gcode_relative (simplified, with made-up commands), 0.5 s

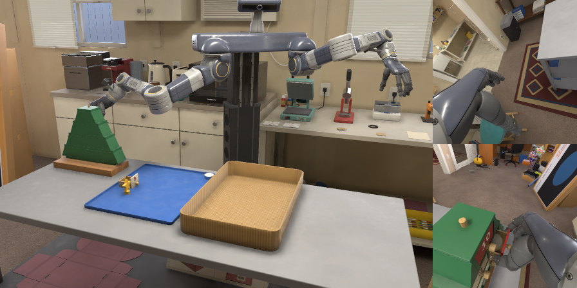R -96 -728 177, 38 -31 -87, -65 -76 -1, 31, tips 14 15 124, 15 77 125, 6 45 63, -10 43 56, -22 42 51. L 366 472 336, 0 0 -100, -100 0 0, 96, tips 15 12 123, 21 -106 124, 4 -106 125, -13 -107 122, -28 -104 102. Base. Camera 1631 -737 629, -90 31 -32, 32 95 0

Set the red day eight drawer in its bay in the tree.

T1 G91 G1 X5.6 Y-5.3 Z0.7 A0.0 B0.0 C0.0 S15.8
